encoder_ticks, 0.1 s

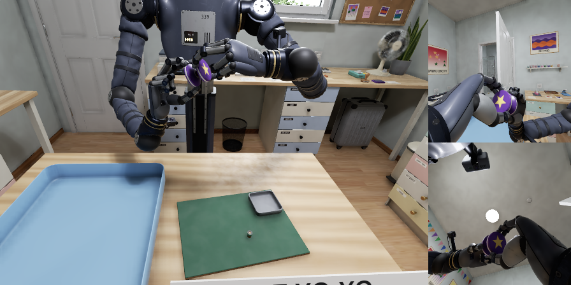R joints 25 13 -39 78 4 76 34, 487 5 349, 26 83 49, -33 -40 86, 48, tips 16 17 124, 22 82 128, 6 79 125, -10 43 56, -22 42 51. L joints 41 36 -32 100 123 -54 -24, 496 40 374, -26 -83 -50, -51 56 -65, 47, tips 15 -14 124, 24 -76 126, 6 -77 125, -9 -41 57, -21 -40 52. Torso joints 771. Base. Camera 1038 57 504, -85 2 -52, 0 100 4
2330,2193,1606,2932,2090,2908,2439,48,16,17,124,22,82,128,6,79,125,-10,43,56,-22,42,51,2511,2460,1687,3185,3443,1437,1779,47,15,-14,124,24,-76,126,6,-77,125,-9,-41,57,-21,-40,52,771,0,0,2048

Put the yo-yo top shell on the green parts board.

2385,2205,1627,2892,1965,2999,2280,34,16,50,114,21,78,128,5,52,114,-10,43,56,-22,42,51,2544,2532,1619,3247,3379,1537,1991,33,18,-52,114,21,-54,121,6,-57,119,-10,-41,56,-21,-41,51,771,0,0,2048
